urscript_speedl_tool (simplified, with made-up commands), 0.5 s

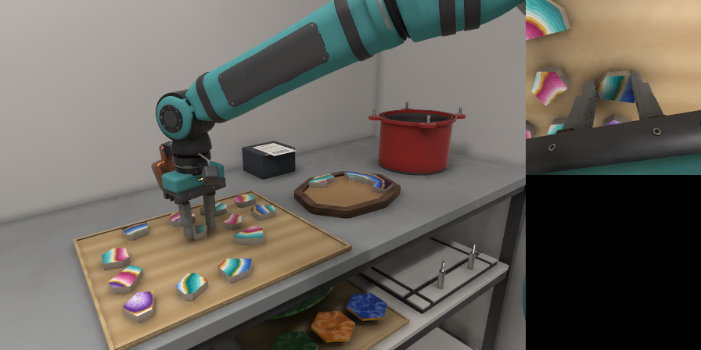R -139 332 650, 0 100 0, -71 0 -70, 41. Camera 359, -1 33 94, 100 4 0

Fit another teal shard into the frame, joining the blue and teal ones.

speedl(in_tool([0.008, -0.098, -0.060, 0.00, 0.01, 0.44]), a=5)
rq_move(184)
